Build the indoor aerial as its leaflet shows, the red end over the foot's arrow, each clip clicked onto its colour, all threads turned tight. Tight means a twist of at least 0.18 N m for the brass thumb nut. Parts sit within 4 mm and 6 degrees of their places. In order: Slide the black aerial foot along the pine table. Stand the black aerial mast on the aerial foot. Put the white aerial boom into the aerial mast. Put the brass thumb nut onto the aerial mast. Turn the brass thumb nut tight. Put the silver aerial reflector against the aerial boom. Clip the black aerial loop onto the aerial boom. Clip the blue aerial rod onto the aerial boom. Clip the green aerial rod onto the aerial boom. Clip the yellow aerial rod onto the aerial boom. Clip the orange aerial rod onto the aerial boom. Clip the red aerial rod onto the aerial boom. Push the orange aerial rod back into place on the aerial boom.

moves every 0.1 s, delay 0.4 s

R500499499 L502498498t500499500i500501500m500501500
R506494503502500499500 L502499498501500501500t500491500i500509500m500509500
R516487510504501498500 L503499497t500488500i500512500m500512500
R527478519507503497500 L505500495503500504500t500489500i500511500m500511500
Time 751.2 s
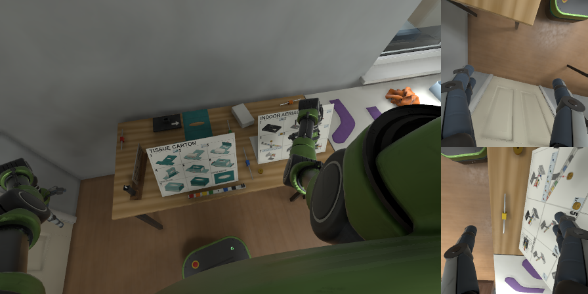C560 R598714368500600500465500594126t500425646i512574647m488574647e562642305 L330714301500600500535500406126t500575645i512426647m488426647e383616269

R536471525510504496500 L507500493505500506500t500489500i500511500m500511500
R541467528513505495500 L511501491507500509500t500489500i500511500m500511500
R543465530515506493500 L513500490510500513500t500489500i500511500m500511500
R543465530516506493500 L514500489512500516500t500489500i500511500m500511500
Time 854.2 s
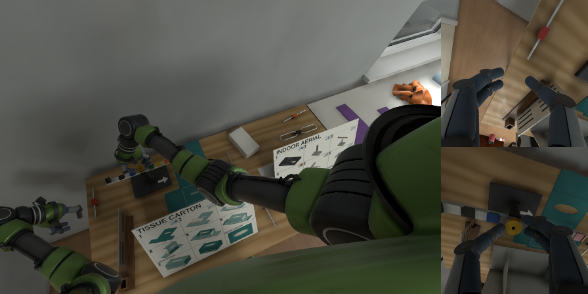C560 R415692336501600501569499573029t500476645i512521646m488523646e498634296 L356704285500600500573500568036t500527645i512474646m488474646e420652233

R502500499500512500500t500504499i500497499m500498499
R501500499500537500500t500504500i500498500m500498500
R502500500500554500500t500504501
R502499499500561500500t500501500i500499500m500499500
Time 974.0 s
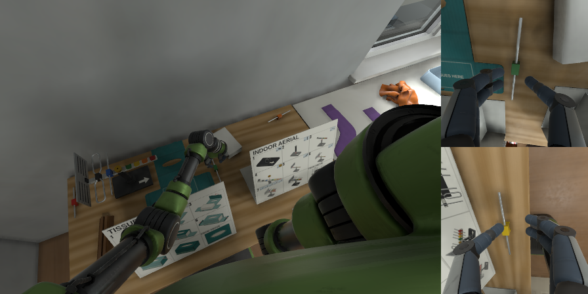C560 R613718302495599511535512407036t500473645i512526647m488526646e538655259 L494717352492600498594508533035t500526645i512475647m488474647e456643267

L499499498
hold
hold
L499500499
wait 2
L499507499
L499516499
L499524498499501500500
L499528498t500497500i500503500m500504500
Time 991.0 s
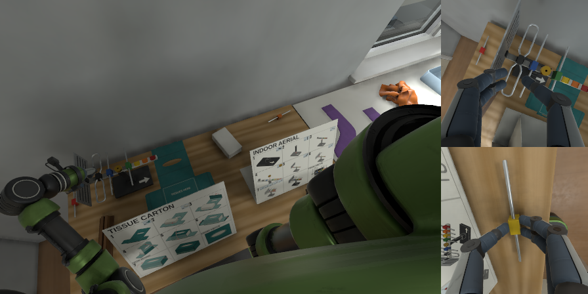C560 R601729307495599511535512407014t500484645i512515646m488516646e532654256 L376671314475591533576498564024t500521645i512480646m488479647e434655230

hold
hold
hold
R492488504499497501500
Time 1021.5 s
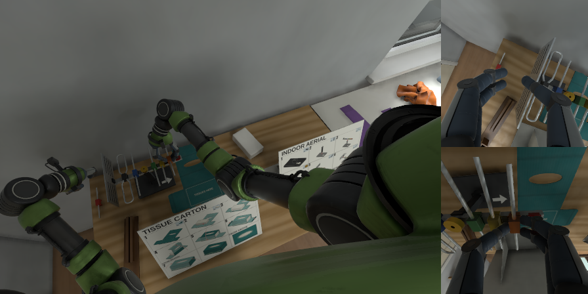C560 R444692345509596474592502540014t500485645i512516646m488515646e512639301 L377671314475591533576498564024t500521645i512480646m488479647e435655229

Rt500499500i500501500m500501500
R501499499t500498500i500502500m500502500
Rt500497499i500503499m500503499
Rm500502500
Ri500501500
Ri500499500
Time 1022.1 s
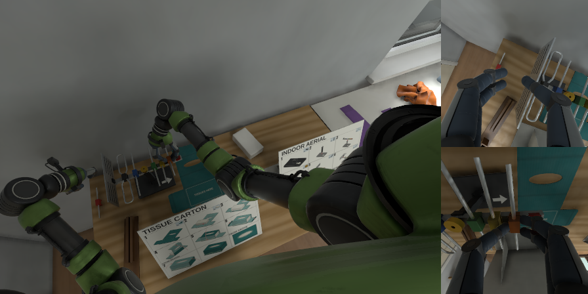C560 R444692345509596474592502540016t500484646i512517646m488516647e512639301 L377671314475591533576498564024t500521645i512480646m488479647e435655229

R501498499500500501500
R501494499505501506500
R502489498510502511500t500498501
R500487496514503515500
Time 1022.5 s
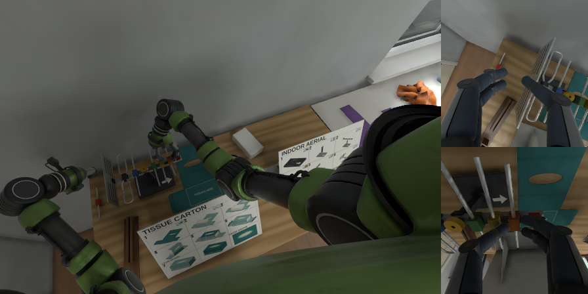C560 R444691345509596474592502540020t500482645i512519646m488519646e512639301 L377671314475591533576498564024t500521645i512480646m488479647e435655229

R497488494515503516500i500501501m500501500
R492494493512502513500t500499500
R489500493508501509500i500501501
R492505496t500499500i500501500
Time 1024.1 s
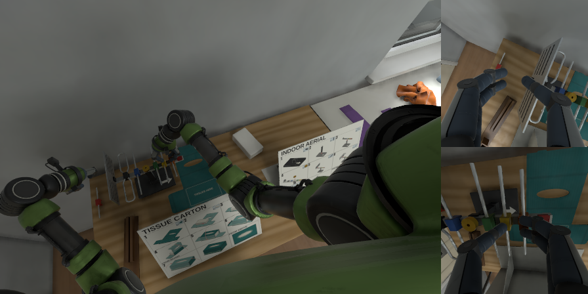C560 R442691345487599495591514538019t500479645i512515644m488515644e521648290 L377671314475591533576498564024t500521645i512480646m488479647e435655230

Rt500503500i500517506m500517506
Rt500504500i500519507m500520507
Rt500505500i500521507m500522507
Rt500506500i500523507m500524507
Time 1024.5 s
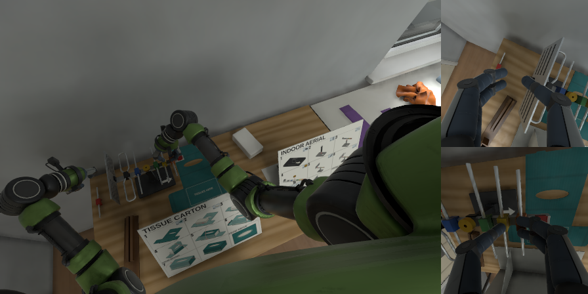C560 R444692347485599495591516538018t500477645i512511643m488511643e522648291 L376671315475591533576498564024t500521645i512480646m488479647e434655231

Ri500525508m500526508
R504517499t500506500i500527508m500528508
R501511498t500507500i500528508m500529508
R497505497t500506499i500529507m500531507
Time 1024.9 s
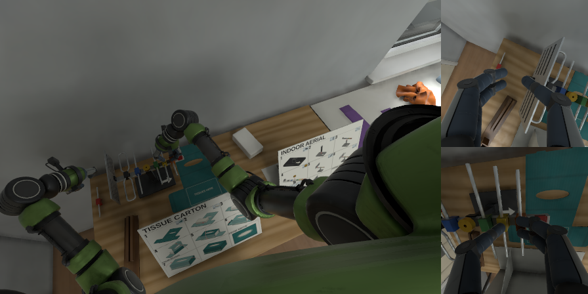C560 R444692347484599495591516538018t500476646i512511643m488511643e523648291 L376671315475591534576498564024t500521645i512480646m488479647e434655231

R494498496i500530507m500532507
R494494495t500498499i500529505m500531505
R495493495t500496500i500526504
R497490496i500518501m500518501
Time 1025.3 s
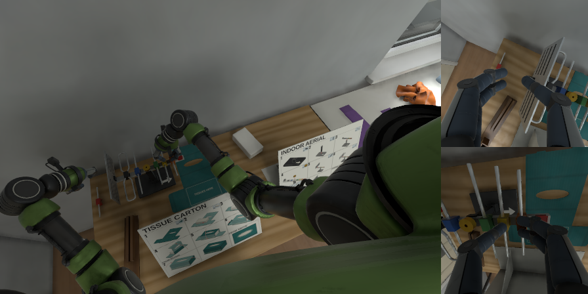C560 R444692347485599495591516538016t500480646i512513644m488513644e522648291 L377671315475591534576498564024t500521645i512480646m488479647e435655231

R498484496i500505500m500499500
R498480497i500484497m500482497
Ri500479496m500479496
Ri500482496m500484496
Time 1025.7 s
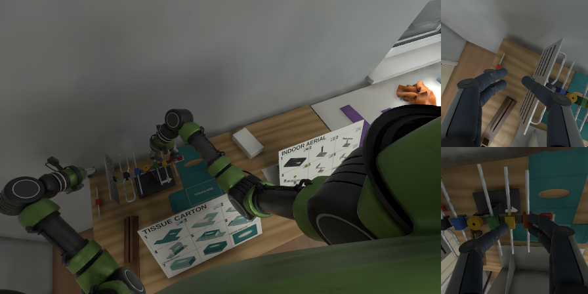C560 R441689345487599495591514538032t500482645i512531650m488531650e521647290 L377671314475591533576498564024t500521645i512480646m488479647e435655230

Rm500492498
R501499500
hold
R502498500m500499500
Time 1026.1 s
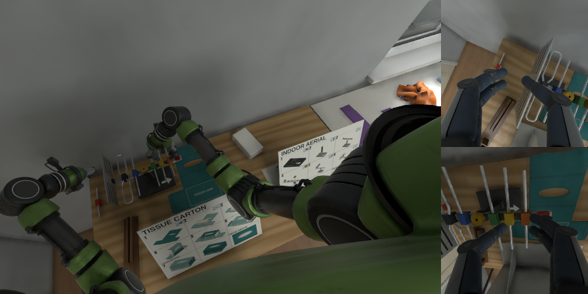C560 R440685343487599495591514538033t500479645i512529649m488528648e520647289 L377670314475591533576498564024t500521645i512480646m488479647e435655229

R507495502
R512492504
R513492504
R510494503
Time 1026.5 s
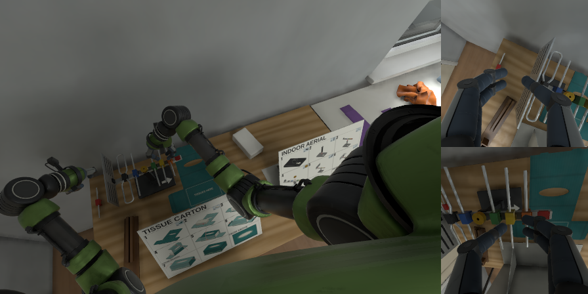C560 R440684343487599494591514538024t500479645i512520646m488521646e520647290 L377671314475591533576498564024t500521645i512480646m488479647e435655229

hold
hold
hold
hold
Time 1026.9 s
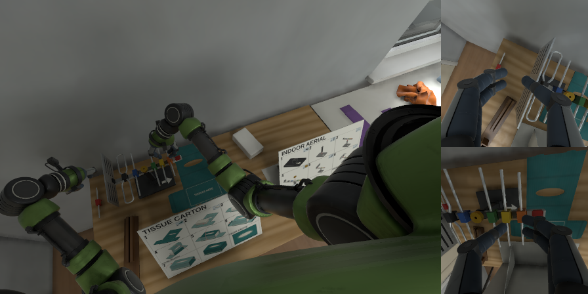C560 R443682345487599495591514538024t500479645i512520646m488520646e521647290 L377671314475591533576498564024t500521645i512480646m488479647e435655229

R503487498502501501500 L497499499498501500500t500505500i500495500m500496500
R508475496504502503500 L492501498496503499500
R523471489508504506500 L485517497492506498500
R538475483512505509500 L480536497489509496500t500502500
R549485478515506511500 L478552497485511495500
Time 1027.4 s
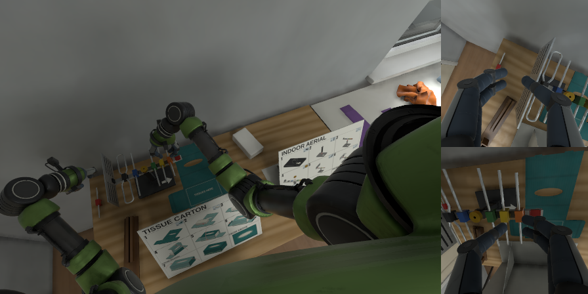C560 R444681345487599494591514538024t500479645i512520646m488520646e521647290 L377671314475591533576498564024t500521645i512480646m488479647e435655229

R553493476517507512500 L478557497484512495500
R554500475517508512500 L478558497483513495500
R553503476516508512500 L478559497482513495500
R546504479513506509500 L479559497483512495500
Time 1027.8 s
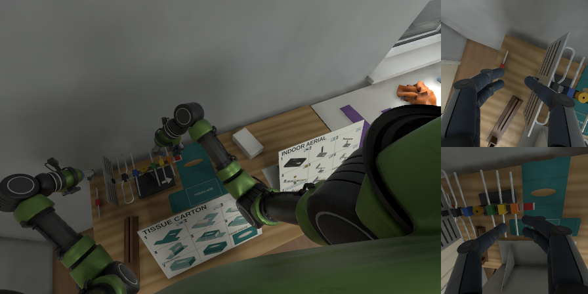C560 R449674342482598503592516536024t500479645i512520646m488520646e527650284 L373676313478594528580501560033t500526645i512475647m488476647e431654233

R537504484510504507500 L481559498485511496500
R523502490 L486552498489508497500
L491543498492506498500
L496528498
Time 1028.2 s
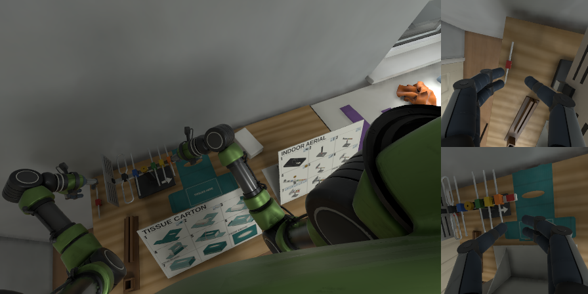C560 R465673335469592523592522532024t500479645i512520646m488520646e545655262 L365695313487598512588506547034t500526645i512475647m488476647e421651241

L498515499
L500506499
hold
hold
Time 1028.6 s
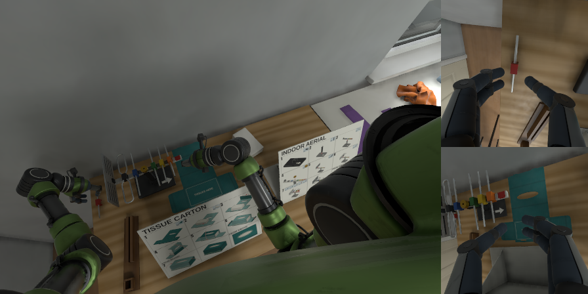C560 R475673331465588532592525531024t500479645i512520646m488520646e553654248 L359713312492600498593508537034t500526645i512475647m488476647e412646249

hold
hold
hold
hold
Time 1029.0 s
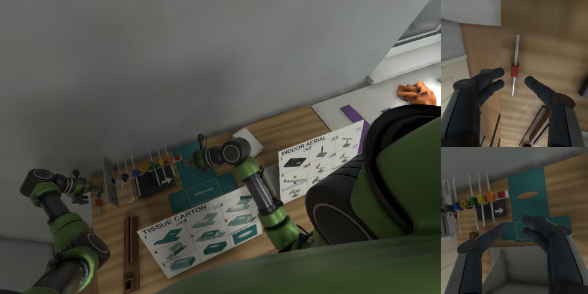C560 R475673331465588532592525531024t500479645i512520646m488520646e553654248 L359717312492600497593509535034t500526645i512475647m488476647e410645251

R501501499
hold
hold
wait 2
L501507497
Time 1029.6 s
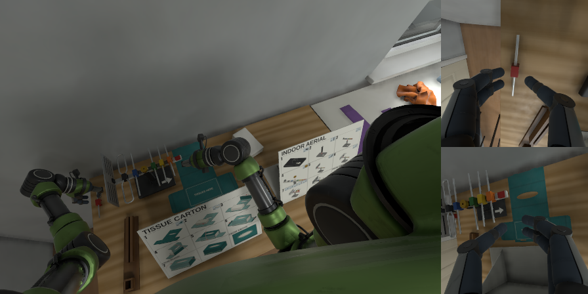C560 R475674331465588532592525531024t500479645i512520646m488520646e553654248 L359717312492600497593509535034t500526645i512475647m488476647e410645250

L502515496
L501524494500499500500
L501527495t500497500i500503500m500502500
L500525496t500497499m500504499
L500520498t500498500m500502500
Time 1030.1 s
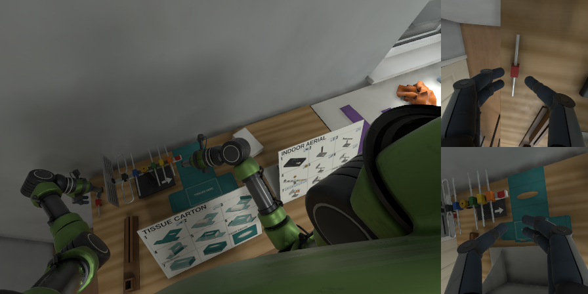C560 R475674331465588532592525531024t500479645i512520646m488520646e554654248 L359718311492600497593509535034t500526645i512475647m488476647e410645250

Lt500497499m500503499
L501505499t500501500m500501500
Lt500500501m500499500
Lt500497501i500504500m500504500
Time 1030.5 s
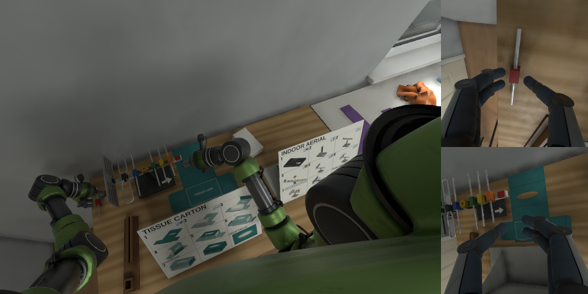C560 R475674331465588532592525531024t500479645i512520646m488520646e554654248 L359727310492600497593509536029t500524645i512477646m488478647e409644251

Li500505500
Lt500494500m500505500
Lt500494500i500505500m500505500
Lt500497500i500502500m500501500
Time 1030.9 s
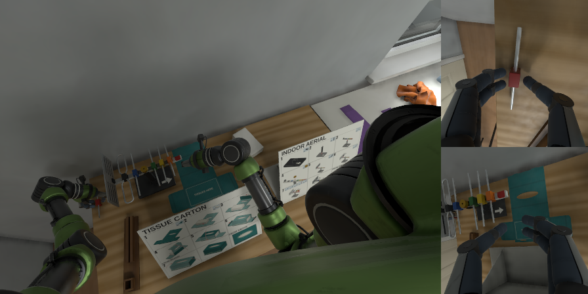C560 R475674331465588532592525531024t500479645i512520646m488520646e554654248 L359729310492600497593509536028t500523645i512478646m488479646e408644252

Lt500496498i500503499m500503499
Lt500494497i500505498m500505498
Lt500492497i500506498m500507498
L501497500i500506498
